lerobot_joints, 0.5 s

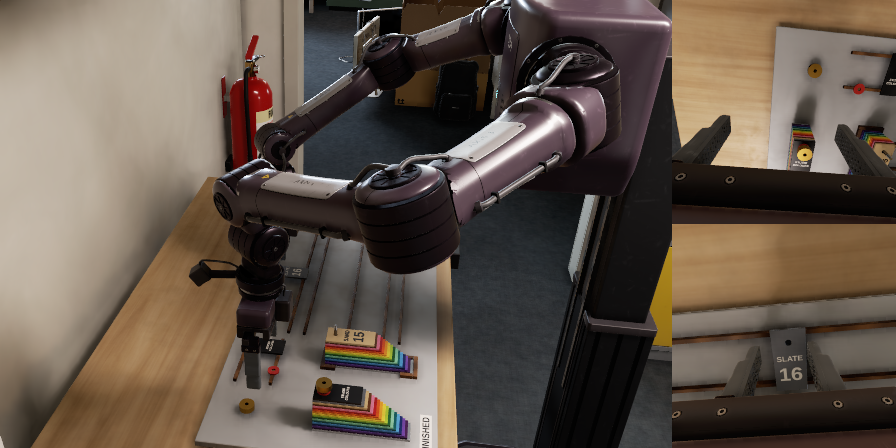R joints 65 22 -103 50 -59 -4 119, 545 -199 792, -1 0 -100, 2 -100 0, 48. L joints 76 53 -96 95 -73 -10 133, 467 266 934, 0 0 -100, 2 -100 0, 110. Torso joints 850. Base. Camera 262 1047 1632, 11 -86 -50, -99 -14 3
{"right_j1.pos": 65.3, "right_j2.pos": 21.5, "right_j3.pos": -102.8, "right_j4.pos": 49.8, "right_j5.pos": -58.6, "right_j6.pos": -3.9, "right_j7.pos": 118.8, "right_grip.pos": 44, "left_j1.pos": 75.9, "left_j2.pos": 53.0, "left_j3.pos": -95.7, "left_j4.pos": 95.4, "left_j5.pos": -73.4, "left_j6.pos": -10.3, "left_j7.pos": 132.7, "left_grip.pos": 100, "t1.pos": 850.4, "forward.pos": 0.0, "left.pos": 0.0, "turn_left.pos": 0.0}

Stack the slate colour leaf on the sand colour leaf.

{"right_j1.pos": 65.1, "right_j2.pos": 21.1, "right_j3.pos": -103.0, "right_j4.pos": 47.8, "right_j5.pos": -58.3, "right_j6.pos": -3.1, "right_j7.pos": 117.6, "right_grip.pos": 44, "left_j1.pos": 75.9, "left_j2.pos": 53.0, "left_j3.pos": -95.7, "left_j4.pos": 95.5, "left_j5.pos": -73.4, "left_j6.pos": -10.2, "left_j7.pos": 132.7, "left_grip.pos": 100, "t1.pos": 850.3, "forward.pos": 0.0, "left.pos": -0.1, "turn_left.pos": 0.0}
